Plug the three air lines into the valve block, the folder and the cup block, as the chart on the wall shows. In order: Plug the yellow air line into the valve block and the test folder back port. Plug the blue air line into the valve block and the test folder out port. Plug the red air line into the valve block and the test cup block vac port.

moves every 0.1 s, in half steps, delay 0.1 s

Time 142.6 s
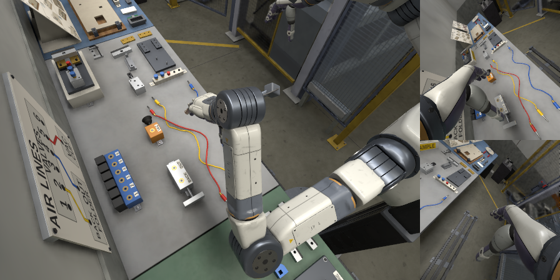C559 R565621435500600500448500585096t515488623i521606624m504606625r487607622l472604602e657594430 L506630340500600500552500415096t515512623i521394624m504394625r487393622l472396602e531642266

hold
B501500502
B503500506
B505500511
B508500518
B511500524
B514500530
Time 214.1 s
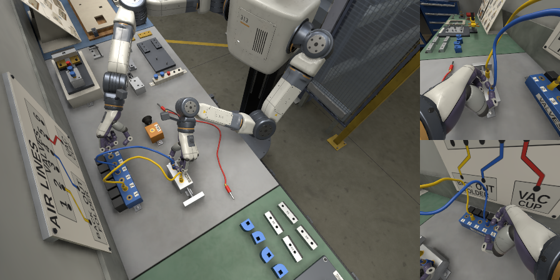C559 R430681347543576451425500434014t518526607i517568607m506543574r490540566l479539559e435625467 L475695337450577461440501580002t520466607i518443609m507455563r490457556l478459551e559694385

hold
hold
hold
L500500500500500500500
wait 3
Lt501485491i503515490
Lt500497499i500503499
Lt500502500i500498500
Lt500505501i499496500
Lt500507500i499490499m500500502r500501501l500501501
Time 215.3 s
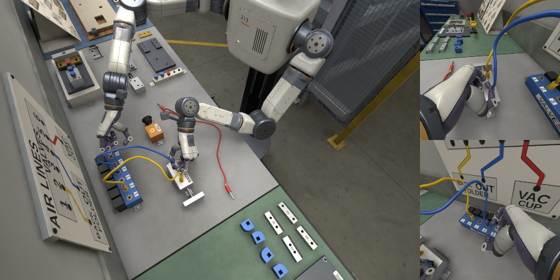C559 R430681347543576451425500434014t518526607i517568607m506543574r490540566l479539559e435625467 L475695337450577461440502580002t519466607i518443609m507455563r490457556l478459551e559693385

Lt499509500i499490499m500501506r500500503l501502503
Lt498504499i499494499m500502507r500501504l500502505
Lt499500499m500501507l500501503
R502500504502500502500 L504496502t499498500m500500505r500503504l500500502
R507498513507498507500 L511482507m500499504r500502504l500500502
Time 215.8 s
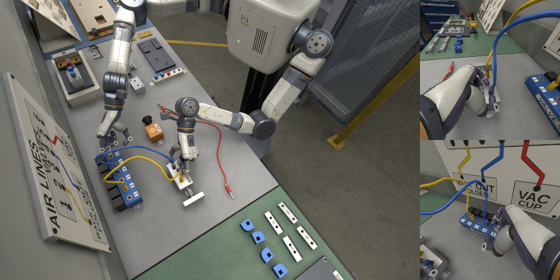C559 R430681347543576451425500434014t518526607i517568607m506543574r490540566l479539559e435625467 L475695337450577461440502580016t518475607i517432608m507457569r490458560l478461555e559693385

R512494523513498511500 L523470512r500502503
R519492536516498518500 L542464520r500500502l500500502
R522494546522498522500 L562462526r500500502l501500502
R525494555526498524500 L578460529e543518490
R529496559526498526500 L588464528500500500500r500499501l501500501e549522496
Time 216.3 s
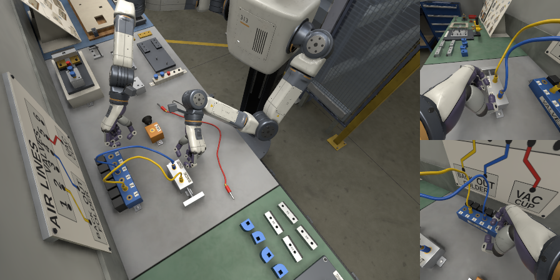C559 R434680355533586462426499433014t518526607i517568607m506543574r490540566l479539559e434618470 L484688341450577461441502580014t517473607i517432608m507456574r490460565l478461558e563695384

R530498563528498527500 L594468527l500500501e543536530
R530500565528498527500 L596474521e535544557
R530502567528496527500 L597480515500500498500e534542561
R530504563526496526500 L588486508499504494500e536532544
R525504551524498522500 L568492500496512484500e532518521
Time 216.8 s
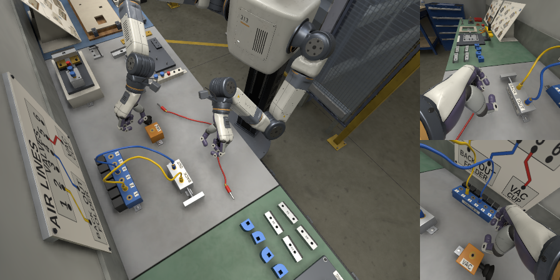C559 R440680372512598484428497431014t518526607i517568607m506543574r490540566l479539559e435607474 L508680347449577462441501581014t517473607i517432608m507456574r490460566l479461559e574704392

R522506540521498516500 L551496495494518473500e528510503
R517506532517498514500 L537498491493520469500e525502490
R513506529513498511500 L529498493493522469500e526500484
R514504527511500511500 L525498492493522469500e526496478
R514504527513500511500 L523500490495522469500e526494474
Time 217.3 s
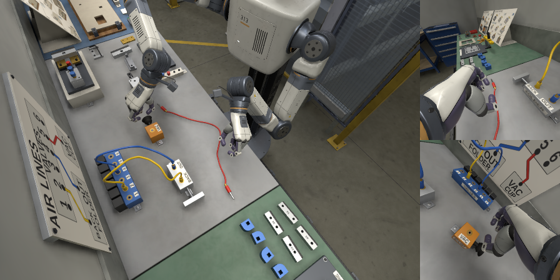C559 R445681383496600499429497429014t518526607i517568607m506543574r490540566l479539559e437601474 L521679347461585465456516588014t517473607i517432608m507456574r490460566l479461559e581706393

R514504525513498511500 L521500488495522471500
R514506525513498511500 L519502486495522471500
R514506527511498511500 L517504486493522469500
R512506527511500511500 L513504485493522469500e519496486
R512506525513500511500 L512504483495522471500e510502501
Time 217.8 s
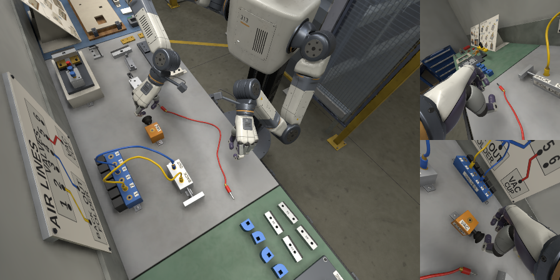C559 R448682390487599509430497429014t518526607i517568607m506543574r490540566l479539559e439598471 L527679344476591466479529593014t517473607i517432608m507456574r490460566l479461559e589704385

R514508525513498511500e505500486 L508506483495522471500e507506507
R512508523511498511500e501510488 L506508480495522471500e507504507
R512508523511500511500e501510486 L504508480493522469500e505504507
R512508523513500511500 L502508480493522469500e508502501
R512510523513498511500 L502508480493522471500
